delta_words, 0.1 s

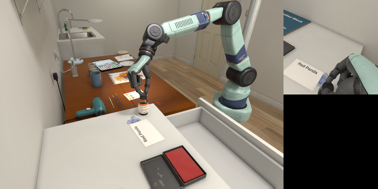R 4 303 568, 22 91 -36, -82 -2 -57, 3, tips 15 34 122, 18 61 125, 7 44 72, -10 40 63, -21 39 57. Camera 1357, 0 49 87, 100 1 0

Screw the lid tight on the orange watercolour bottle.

R left 1 down 1 ccw 2 close 2t500503500i499496499m500500498r500500498l500500499
